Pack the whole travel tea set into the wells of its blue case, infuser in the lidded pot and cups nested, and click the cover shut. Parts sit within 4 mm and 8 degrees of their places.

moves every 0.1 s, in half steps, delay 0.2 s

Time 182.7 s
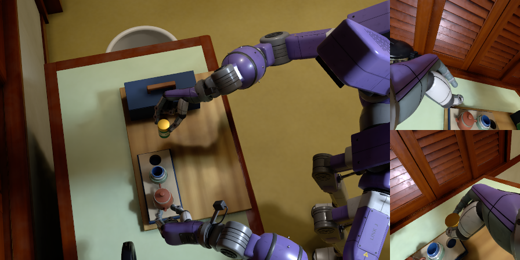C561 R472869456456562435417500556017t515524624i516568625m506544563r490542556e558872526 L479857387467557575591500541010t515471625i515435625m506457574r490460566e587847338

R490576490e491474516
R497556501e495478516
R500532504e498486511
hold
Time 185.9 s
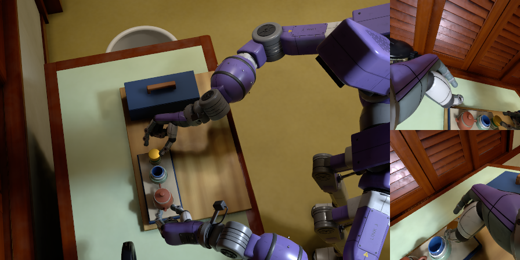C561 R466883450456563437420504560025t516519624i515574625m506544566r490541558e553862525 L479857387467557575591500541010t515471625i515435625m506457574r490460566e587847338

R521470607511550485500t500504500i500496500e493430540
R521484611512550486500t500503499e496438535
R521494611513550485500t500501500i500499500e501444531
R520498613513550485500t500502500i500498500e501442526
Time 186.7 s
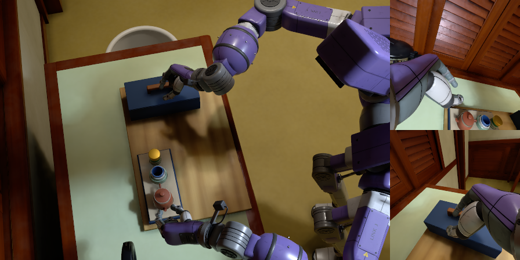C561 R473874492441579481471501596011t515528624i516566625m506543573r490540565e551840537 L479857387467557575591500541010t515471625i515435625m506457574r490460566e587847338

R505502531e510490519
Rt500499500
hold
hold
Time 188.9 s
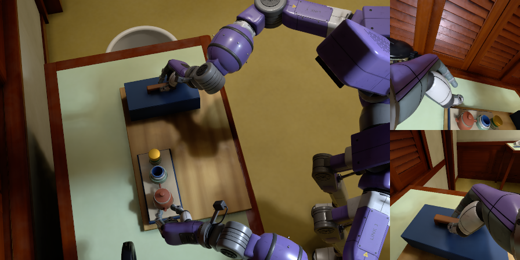C561 R470883501443581488479500598002t515534624i516559625m507544572r490540564e552838538 L479857387467557575591500541010t515471625i515435625m506457574r490460566e587847338

R499428481500478500500m500500497r500500497
R499414462498458499500
R496418438498442499500m500500497r500501497
R496438419500434500500
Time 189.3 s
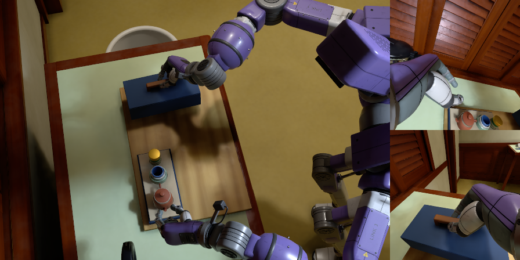C561 R471875499443581485474500597002t515534624i516559625m507544569r490540561e552834539 L479857387467557575591500541010t515471625i515435625m506457574r490460566e587847338

R494458406500432500500
R493470399499430502500m500500497r500501498
R494484398497432501500
R495492393498430499500
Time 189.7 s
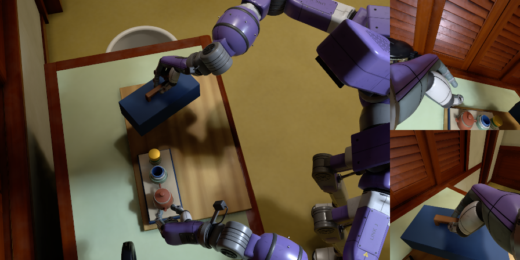C561 R470862483456581462435500576002t515534624i516559625m507544566r490541558e554828542 L479857387467557575591500541010t515471625i515435625m506457574r490460566e587847338

R493498392500432500500m500501498r500501499
R492500389499432502500
R490504388497430501500
R490504388498432499500
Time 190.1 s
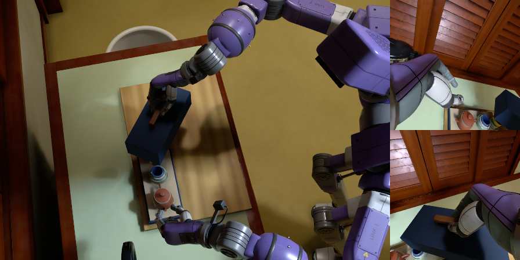C561 R470859461478581446407500538002t515534624i516559625m507544564r490542556e551828536 L479857387467557575591500541010t515471625i515435625m506457574r490460566e587847338

R493506392500440500500
R495508400500452500500
R497514425499472502500
R498520451
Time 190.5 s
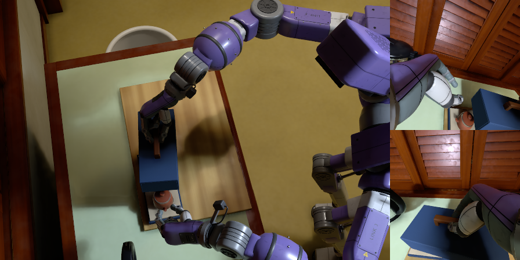C561 R469860438505581442400500492002t515534624i516559625m507545563r490543556e546831520 L479857387467557575591500541010t515471625i515435625m506457574r490460566e587847338

R499514478499498502500
hold
hold
hold
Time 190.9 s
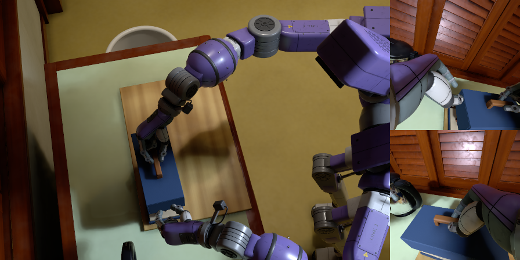C561 R469863427512581443402500479002t515534624i516559625m507545563r490543556e545834508 L479857387467557575591500541010t515471625i515435625m506457574r490460566e587847338

hold
R500516500500502500500
R502532501500506500500
R502548501500506500500
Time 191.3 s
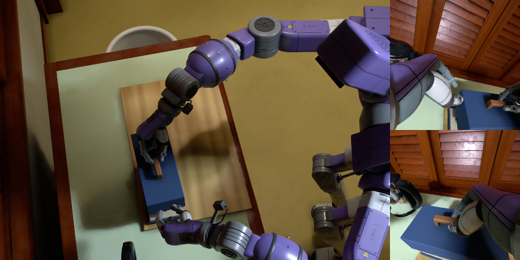C561 R469863427512581442402500479002t515534624i516559625m507545563r490543556e545834508 L479857387467557575591500541010t515471625i515435625m506457574r490460566e587847338

R502552501500506500500
R501552498
R501540498
R500522500
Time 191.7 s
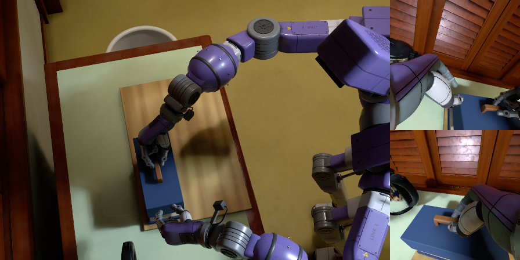C561 R469872427510581442401500483002t515534624i516559625m507545563r490543556e545838510 L479857387467557575591500541010t515471625i515435625m506457574r490460566e587847338

R500510500
hold
hold
hold
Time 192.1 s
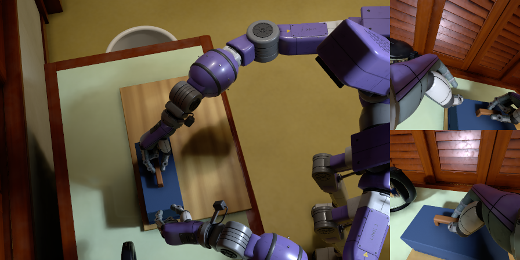C561 R469877427509581442401500484002t515534624i516559625m507545563r490543556e545841510 L479857387467557575591500541010t515471625i515435625m506457574r490460566e587847338

R500500500499500502500
hold
R502504501
R502506501
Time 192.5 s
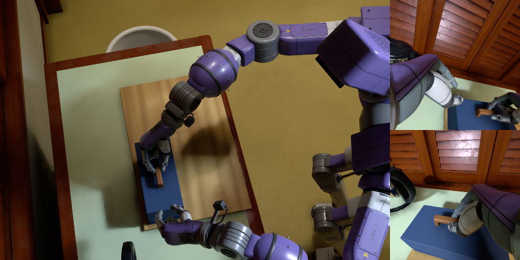C561 R469877427509581442401499484002t515534624i516559625m507545563r490543556e545841510 L479857387467557575591500541010t515471625i515435625m506457574r490460566e587847338

R500510500
R500510500
R500512500
R500510500
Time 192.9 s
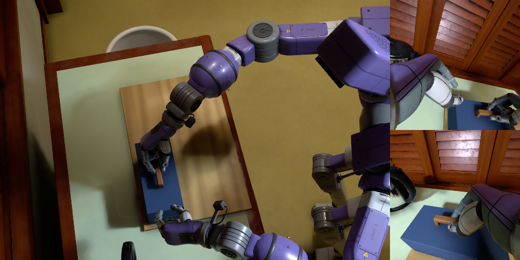C561 R470878427509581442401499484002t515534624i516559625m507545563r490543556e545842510 L479857387467557575591500541010t515471625i515435625m506457574r490460566e587847338

hold
R500500500
Rt504525490
R500500500
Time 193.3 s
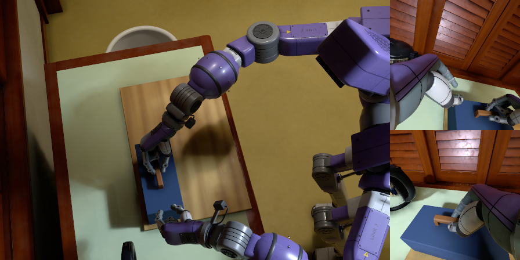C561 R469879427508581441401499484002t515534623i516559625m507545563r490543556e545843510 L479857387467557575591500541010t515471625i515435625m506457574r490460566e587847338

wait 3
R500502500t506533484i507467482
R500508500t506534483i507466481
R500512500
R500516500t505535483
R500520500500500500500
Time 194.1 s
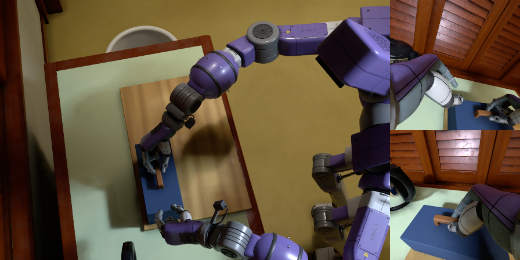C561 R469880427509581441401499484002t516535623i516559625m507545562r490543556e545843510 L479857387467557575591500541010t515471625i515435625m506457574r490460566e587847338

R500524500
R500528500
R500532500
R500536500
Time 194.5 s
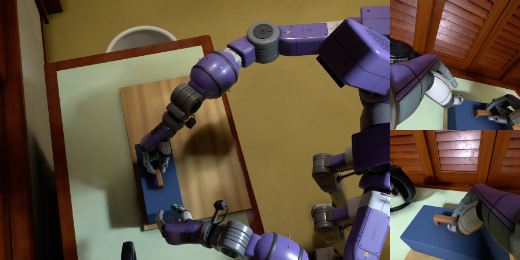C561 R469880427508580441401497483002t517535623i516559625m507545562r490543556e545843510 L479857388467557575591500541010t515471625i515435625m506457574r490460566e587847338

R501540498
R501544498
R501542498
R497502498500500500500
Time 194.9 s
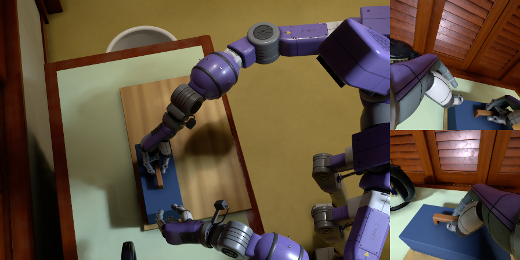C561 R469881427507580440401497483002t518534624i516558625m507545562r490543555e546844510 L479857388467557575591500541010t515471625i515435625m506457574r490460566e587847338

R499502497502500497500
R499504497
hold
hold
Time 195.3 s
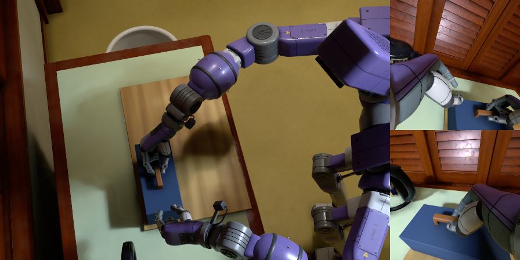C561 R469881427508580441401497483002t518534624i516558625m507545562r490543555e546844510 L479857387467557575591500541010t515471625i515435625m506457574r490460566e587848338

hold
R503502499501500498500
R504498500
R503494499t503534482i507465480
R502492501
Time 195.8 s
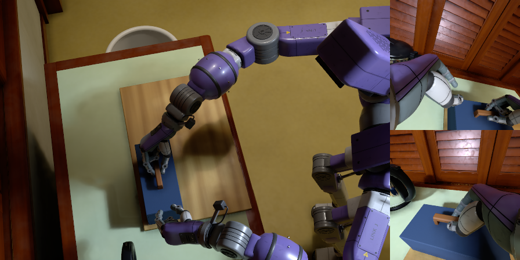C561 R469881427508580441401498483002t517535624i516559625m507545562r490543555e545844510 L479857387467557575591500541010t515471625i515435625m506457574r490460566e587847338

R500492500
R500492500500500500500
hold
hold
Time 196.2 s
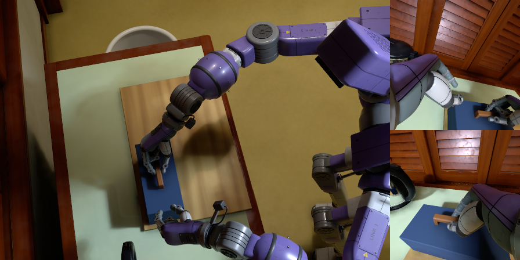C561 R470880427509580441401499483002t516534624i516559625m507545562r490543555e545843510 L479857387467557575591500541010t515471625i515435625m506457574r490460566e587847338

R499496502t505533484i507467482
R499502502t502517494i503483493
R500506500t500499500i501500500
R502504501i500501500
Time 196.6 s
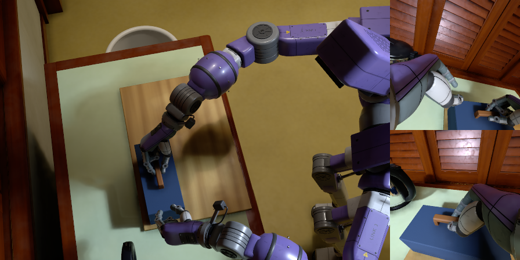C561 R469880427509580441401499483002t516534624i516559625m507545562r490543555e545843510 L479857387467557575591500541010t515471625i515435625m506457574r490460566e587847338

Rt500499500i500502500
Rt500499500
R500500500
R500482500t499492500i499506500m500500502r500499503
R500458500t499488500i499514499m500497504r500498506
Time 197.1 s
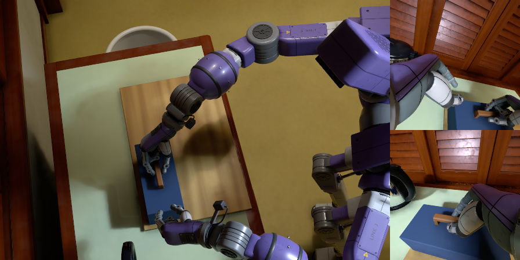C561 R470881427509580441401498483006t516532624i516562625m507545562r490543555e545844510 L479857387467557575591500541010t515471625i515435625m506457574r490460566e587847338

R502426504t499488500i499514500m500499507r500497507
R509406508i500508500r500498506
R526406519m499500506r500500505
R541424533m499500505
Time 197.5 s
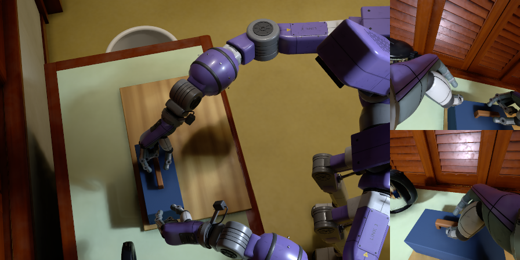C561 R470873427509580441401499483021t515522624i515573625m507543566r490541561e545839511 L479857387467557575591500541010t515471625i515435625m506457574r490460566e587847338

R547456539
R541484533r500500501
R526500519
Rm500500501
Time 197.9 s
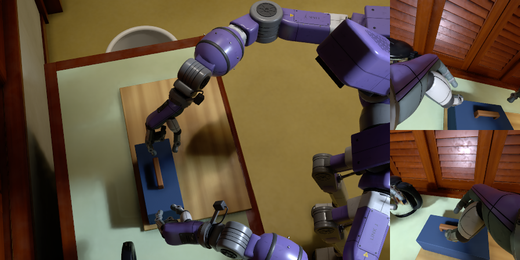C561 R477857433508580441401498484025t515519624i515575625m506543573r490541565e546831521 L479857387467557575591500541010t515471625i515435625m506457574r490460566e587847338

hold
hold
hold
hold
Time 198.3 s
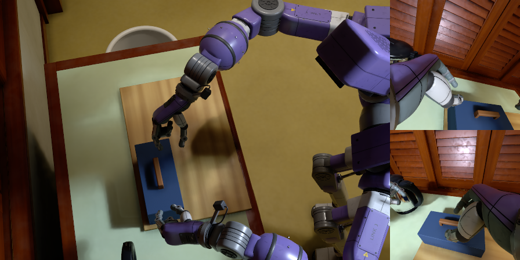C561 R480857435509580441401498483025t515518624i515575625m506543574r490540566e547831526 L479857387467557575591500541010t515471625i515435625m506457574r490460566e587847338

hold
hold
hold
hold
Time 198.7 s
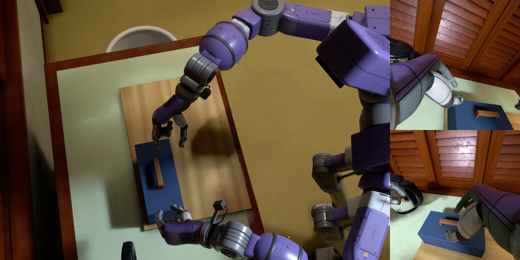C561 R480857435509580441401499483025t515518624i515575625m506543574r490540566e547831526 L479857387467557575591500541010t515471625i515435625m506457574r490460566e587847338

hold
hold
hold
hold
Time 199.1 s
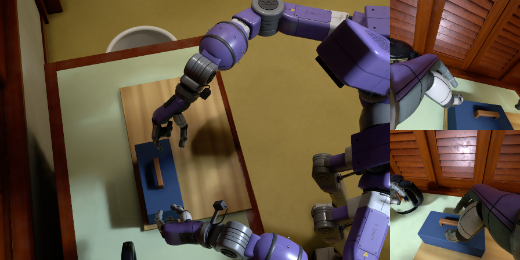C561 R480857435509580441401499483025t515518624i515575625m506543574r490540566e547831526 L479857387467557575591500541010t515471625i515435625m506457574r490460566e587847338

done
